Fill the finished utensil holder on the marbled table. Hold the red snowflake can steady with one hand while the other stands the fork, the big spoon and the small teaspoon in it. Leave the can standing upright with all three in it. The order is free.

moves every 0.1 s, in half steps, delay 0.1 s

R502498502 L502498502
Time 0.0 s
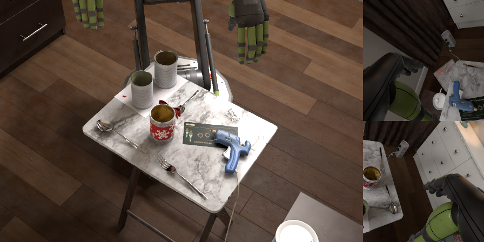C551 R453677487500600500519500402096t515488623i521606624m504606625r487607622l472604602e389668539 L541672453500600500482500598096t515512623i521394624m504394625r487393622l472396602e590652525

Rm500498500
Ri498500500m500481499r500489501l500498501
Ri496500500m500456485r500458494l502476507
Ri495500500m502444462r502436467l506446496
Rm502458456r503448447l507438468
Ri498500500m502482468r502476456l504462454
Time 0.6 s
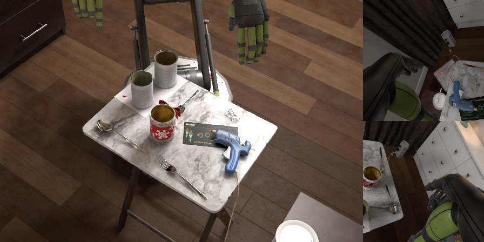C551 R453677487500600500519500402076t515488623i517605624m505553600r488551604l476564606e389668539 L541672453500600500482500598096t515512623i521394624m504394625r487393622l472396602e590652524

Rm501496486l502488462
Rm500499494l500500484
Rt500501500i500499500m500500496r500501495l501500494
R512510503500496502500t500511501i500489501m500500497 L500506502499500506500
R528528501500490504500t500514501i500488501 L498520498498502514500
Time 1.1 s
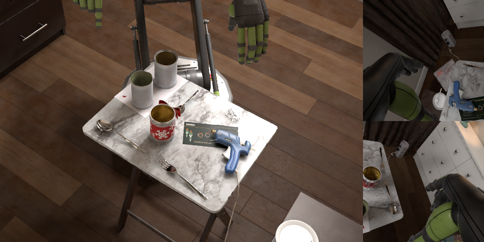C551 R454677487500600500519500402070t515489623i516604624m506544575r490540568l479539560e389668539 L541672453500600500482500598096t515512623i521394624m504394625r487393622l472396602e590652524

R546550499501484508500t500514499i499485495r500500499 L495538495497504525500
R560566499501480510500t500511493i500486488 L493550493498504530500
R568574498501476508500t500513485i500486483 L493556491498504534500
R568574498501476508500t500511485i501489488 L491556491496504535500
R566574500501476506500t501510489i500497494 L491556491496504537500
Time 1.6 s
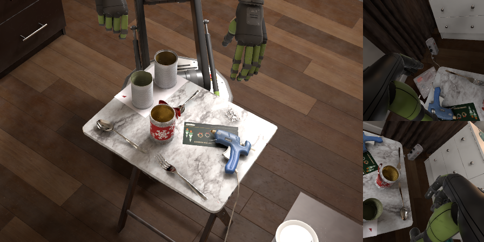C551 R470696485492600501538504408032t516514611i516577609m506544575r490540566l479539559e394671530 L537686450471596498486498599096t515512623i521394624m504394625r487393622l472396602e601667525

R566574500499476506500t501505495i501497499 L491556491496504537500
R566576498499476506500t500504498e530516460 L491558491496504535500
R566576498500476504500t500502499 L491560491496504535500
R566574498500476502500 L491562491496504537500
R564574500500478502500 L491564489496504537500
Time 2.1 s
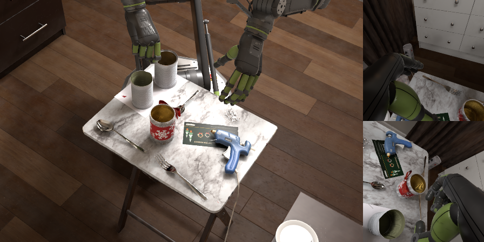C551 R486715485488599499556506418024t516520606i517574608m506544575r490540566l479539559e402675521 L533701447444583497490497599096t515512623i521394624m504394625r487393622l472396602e607682527

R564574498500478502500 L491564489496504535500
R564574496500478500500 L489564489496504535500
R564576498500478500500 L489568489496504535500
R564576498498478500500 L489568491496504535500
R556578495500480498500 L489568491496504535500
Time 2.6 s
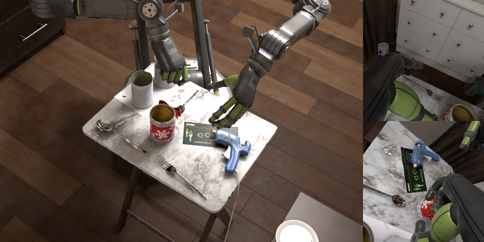C551 R506738484487599497574508433024t516520606i517574608m506544575r490540566l479539559e417687509 L529721444418557498496498600096t515512623i521394624m504394625r487393622l472396602e608706533

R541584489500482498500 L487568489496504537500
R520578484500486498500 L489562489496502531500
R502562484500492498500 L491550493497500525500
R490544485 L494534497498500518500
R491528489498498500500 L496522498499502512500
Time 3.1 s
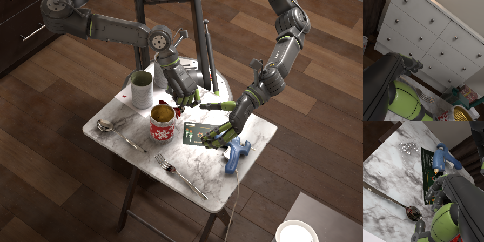C551 R511758479488599496581507441024t516520606i517574608m506544575r490540566l479539559e421697508 L526736441406533499499500600096t515512623i521394624m504394625r487393622l472396602e598723537

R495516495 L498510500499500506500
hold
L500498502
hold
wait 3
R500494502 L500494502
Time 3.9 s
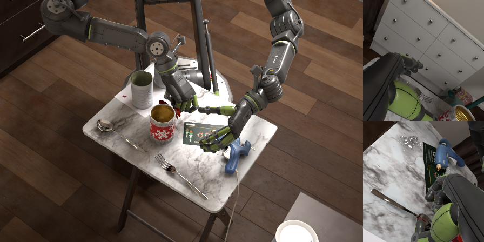C551 R510760479488599495581507442024t516520606i517574608m506544575r490540566l479539559e421698508 L525737441405531499499500600096t515512623i521394624m504394625r487393622l472396602e596725537

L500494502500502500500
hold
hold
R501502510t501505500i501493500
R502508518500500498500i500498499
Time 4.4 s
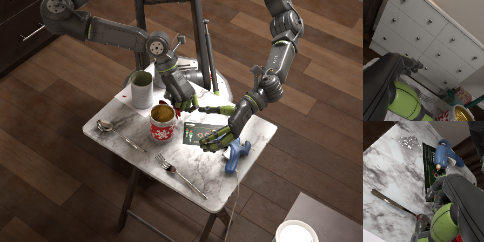C551 R510760479488599495581507442024t516520606i517574608m506544575r490540566l479539559e421698508 L525737441405531500500500600096t515512623i521394624m504394625r487393622l472396602e596725537

R503514522t500502500i500497499m500500498r500500498l500500499
R501518524500498500500t500506500i500495500m500500499r500500499l500500501
R502520520t500502500i500495500l500500501
R501520510i501495500m500500501r500500501
R501518506t501501500i501497500
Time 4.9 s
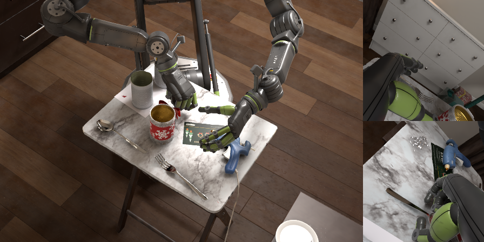C551 R511764484489599495582506443013t517527606i517567608m506544573r490540565l479539560e421700509 L525737441405531500500500600096t515512623i521394624m504394625r487393622l472396602e596725537

R500512502t500502500
R500504502t501503500
R500500502t500500499i500498499l500500499
Rt500502499i500496499m500500497r500500497l500500498
Rt500503499i500495499l501500497
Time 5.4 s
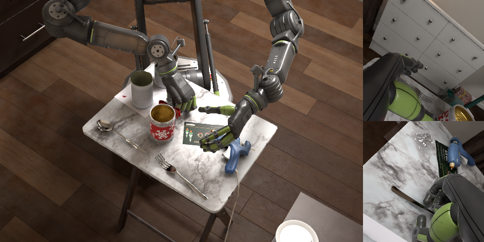C551 R511767484489599495582507443010t517529606i518563607m506544574r490540566l478539560e421702510 L525737441405531500500500600096t515512623i521394624m504394625r487393622l472396602e596725537

Ri500496499m500500497r500500497l501501497
Rt500504499i500496499m500500497r500500497l501501497
Rt500503501i500497501m500500503r500500503l500500503
Rt500503501i500497501
Rt500503501i500497501
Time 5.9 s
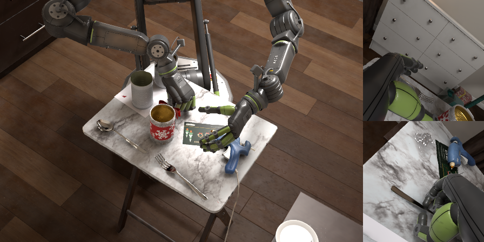C551 R511767484489599495582507443002t517534606i518558607m506543572r490540564l479539558e421702510 L525737441405531500500500600096t515512623i521394624m504394625r487393622l472396602e596725537

Rt500503501i500496501l500500501
Rt500503500i500496500
Rt500501500i501495500
Rt500501498i500499498r500500499l500500499
Rt501503497i501497497m500500497r500500497l501500497
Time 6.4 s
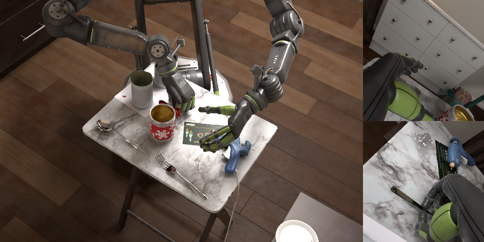C551 R511767484489599495582506443000t517536607i519554608m506544574r490540566l478539560e421702510 L525737441405531500500500600096t515512623i521394624m504394625r487393622l472396602e596725537

Rt501504497
R507498505t501505498i501497499m500500497r500500497l501501497
R513498509t500504499m500500497r500500497l501501497
R520498512i500498500m500500497
R524498515i500497499m500500497r500500497l500500498
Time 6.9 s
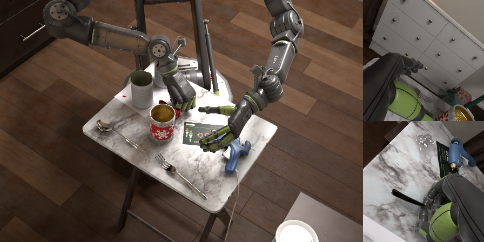C551 R512767485489599495582507443000t518539605i520552606m506544570r490540562l479540555e423703509 L525737441405531500500500600096t515512623i521394624m504394625r487393622l472396602e596725537

R524498517t500502499m500500497r500500497l500500498
R524498515m500500497l500500498
R520496512t500503499i500497499m500500497r500501497l500501498
R515496508
R509498505t500501500i500501500m500500501r500500501l500500501
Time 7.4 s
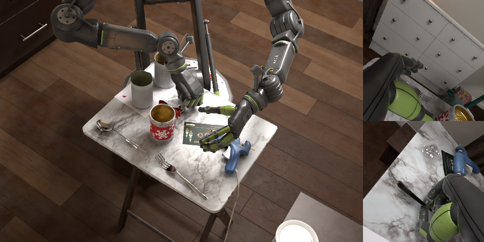C551 R518767489489599495582507443000t518539605i519551607m507544565r490541558l479540552e428705507 L525737441405531500500500600096t515512623i521394624m504394625r487393622l472396602e596725537

Rt500496501i499507501m500498504r500500504l501498503
Rt500492502i499511501m500500508r500499508l500499505
Ri499510501
Rt500495501i499508501m500501504l500500502
Rt500498500i499505501m500500502l500500502
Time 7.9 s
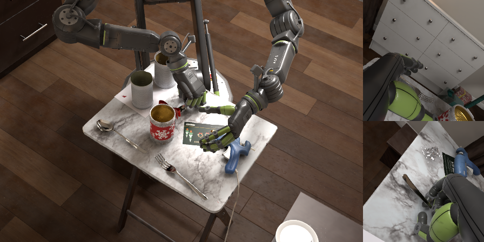C551 R519767489489599495582507443003t518533607i519560607m507543572r490540564l478539557e428705507 L525737441405531500500500600096t515512623i521394624m504394625r487393622l472396602e596725537

Rm500500502r500500501
R498498502t499494499i498509500l500500502
R496490498t499489500i498516500
R493482491i498516499
R488478481i499506499
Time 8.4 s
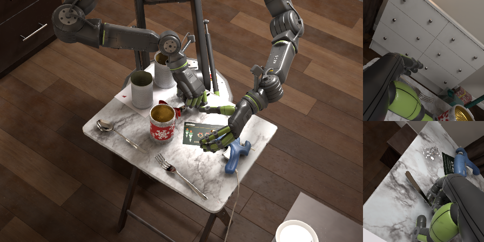C551 R519766489489599495582507443016t517526606i517571608m507543574r490540566l478539559e428704507 L525737441405531500500500600096t515512623i521394624m504394625r487393622l472396602e596725537

R483478476i500498500
R480484470t500499500i501495501
R478494470
R481500476i500498500
R488498483
